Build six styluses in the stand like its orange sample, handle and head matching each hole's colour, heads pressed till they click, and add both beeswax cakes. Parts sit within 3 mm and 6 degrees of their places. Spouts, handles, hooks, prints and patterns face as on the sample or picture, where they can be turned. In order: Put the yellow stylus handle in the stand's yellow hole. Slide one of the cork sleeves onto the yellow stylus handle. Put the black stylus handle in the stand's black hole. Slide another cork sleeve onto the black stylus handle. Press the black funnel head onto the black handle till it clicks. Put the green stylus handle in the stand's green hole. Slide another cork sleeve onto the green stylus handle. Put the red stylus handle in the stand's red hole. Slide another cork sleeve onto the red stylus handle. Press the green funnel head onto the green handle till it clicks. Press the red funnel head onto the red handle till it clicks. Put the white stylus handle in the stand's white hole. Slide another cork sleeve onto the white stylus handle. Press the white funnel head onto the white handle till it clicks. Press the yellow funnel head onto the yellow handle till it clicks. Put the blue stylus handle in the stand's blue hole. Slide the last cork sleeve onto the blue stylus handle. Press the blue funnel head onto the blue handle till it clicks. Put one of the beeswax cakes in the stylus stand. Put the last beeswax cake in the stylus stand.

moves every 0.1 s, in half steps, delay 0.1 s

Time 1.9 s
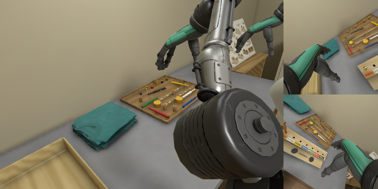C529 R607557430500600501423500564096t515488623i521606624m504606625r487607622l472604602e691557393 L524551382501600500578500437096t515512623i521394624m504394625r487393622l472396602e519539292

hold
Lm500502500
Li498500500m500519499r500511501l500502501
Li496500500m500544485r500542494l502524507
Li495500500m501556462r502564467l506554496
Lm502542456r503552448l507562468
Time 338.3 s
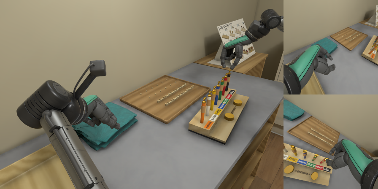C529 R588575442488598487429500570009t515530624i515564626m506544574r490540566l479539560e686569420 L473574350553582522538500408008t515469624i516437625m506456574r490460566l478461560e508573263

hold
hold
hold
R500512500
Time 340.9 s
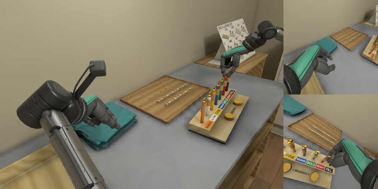C529 R588585442488598487428500569000t515537624i517555626m506544570r490540562l479539556e689573419 L473574350553582522538500408008t515469624i516437625m506456574r490460566l478461560e508573263

hold
R500498500500498500500t500504499i500495498m500500498r500501499l500501499
R499498501
R499500501500496500500
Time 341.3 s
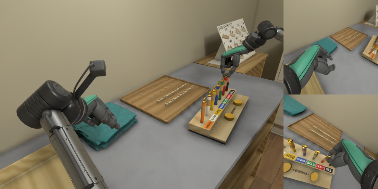C529 R588584442488598487427500569000t515536624i516555625m506544568r490541560l479541554e689573419 L473574350553582522538500408008t515469624i516437625m506456574r490460566l478461560e508573263

hold
hold
hold
R501496501t501502499i501498499
Rt501500500i500499500
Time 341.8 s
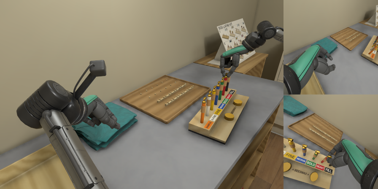C529 R588584442488598487426500568000t515536624i516555625m506544567r490541560l479541554e688573419 L473574350553582522538500408008t515469624i516437625m506456574r490460566l478461560e508573263

R501496499t500499500i500501500
R501496499t500498500i500502500
R503486500t500498500i500502500
R504474501t500497500i500503500
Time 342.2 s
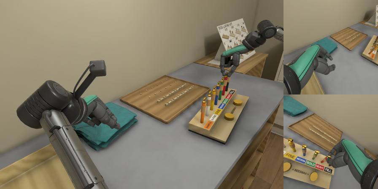C529 R589583442488598487426500568001t515534624i516556625m506544567r490541560l479541554e688573419 L473574350553582522538500408008t515469624i516437625m506456574r490460566l478461560e508573263

R513460499t500495500i499506500m500500502r500500502l500500502
R526450495t500496500m500500505r500499503
R547446485t500498500i499505500m500500505r500499504e521490488
R564446477m500499504l500500502e533492482
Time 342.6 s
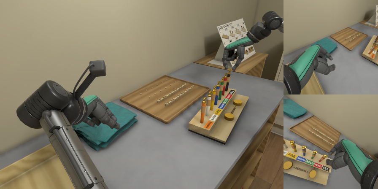C529 R592575442488598487426500568008t515530624i516562625m506544571r490540563l479541556e688571419 L473574350553582522538500408008t515469624i516437625m506456574r490460566l478461560e508573263

R565452476m500500502r500500502
R556462480m500500502r500500502
R538474485l500499501
R524486491
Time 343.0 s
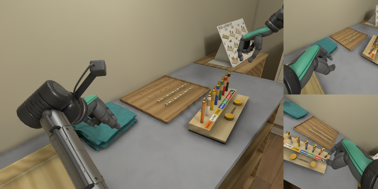C529 R606565437487598487426499568009t515530624i515563625m506544574r490540566l478540558e695571415 L473574349553582522538500408008t515469624i516437625m506456574r490460566l478461560e508573263

R511494495l500499502
hold
hold
hold
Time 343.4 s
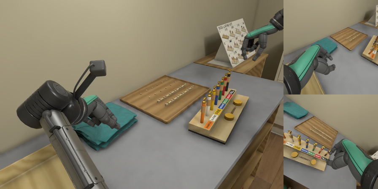C529 R607564436488598487426500568009t515530624i515563625m506544574r490540566l478539560e696571415 L473574350553582522538500408008t515469624i516437625m506456574r490460566l478461560e508573263

hold
hold
hold
hold
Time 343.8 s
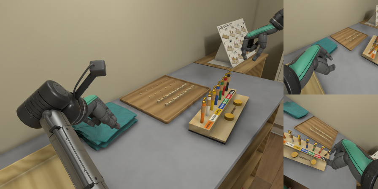C529 R607565436488598487426500568009t515530624i515563625m506544574r490540566l478539560e696571415 L473574350553582522538500408008t515469624i516437625m506456574r490460566l478461560e508573263

hold
hold
hold
hold
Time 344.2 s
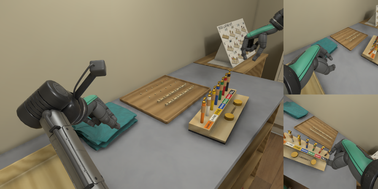C529 R607565436488598487426500568009t515530624i515563625m506544574r490540566l478539560e696571415 L473574350553582522538500408008t515469624i516437625m506456574r490460566l478461560e508573263

done
